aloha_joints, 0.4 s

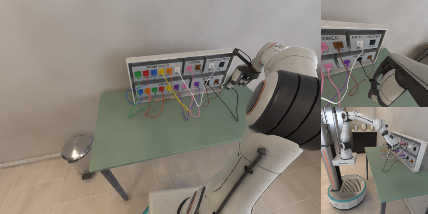R joints 37 12 93 8 52 -18, 621 -297 202, 12 32 -94, 79 -60 -10, 0, tips 25 53 155, 27 76 157, 10 64 90, -15 61 81, -31 59 73. Torso joints 390. Base. Camera 23 147 660, 71 -7 -70, -10 -100 0
[0.653, 0.201, 1.623, 0.144, 0.913, -0.319, 0.00, 0.025, 0.053, 0.155, 0.027, 0.076, 0.157, 0.010, 0.064, 0.090, -0.015, 0.061, 0.081, -0.031, 0.059, 0.073, 0.390, 0.000, 0.000, 0.000]

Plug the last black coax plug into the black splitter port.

[0.589, 0.224, 1.566, -0.101, 0.829, 0.159, 0.00, 0.031, 0.079, 0.139, 0.032, 0.053, 0.141, 0.010, 0.064, 0.090, -0.015, 0.061, 0.081, -0.030, 0.059, 0.073, 0.390, 0.000, 0.000, 0.000]
